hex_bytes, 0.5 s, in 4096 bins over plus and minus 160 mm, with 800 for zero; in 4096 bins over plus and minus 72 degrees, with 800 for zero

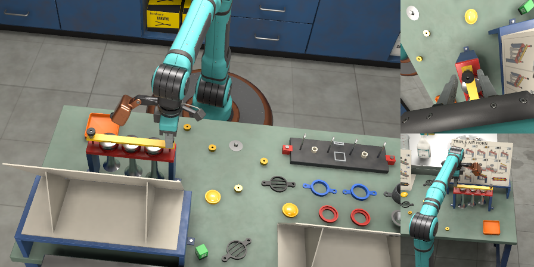R -27 1151 941, 0 100 0, -8 0 -100, 42. Camera 1374, 4 77 64, 100 -5 0

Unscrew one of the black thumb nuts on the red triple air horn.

7F780681A8008008009F5
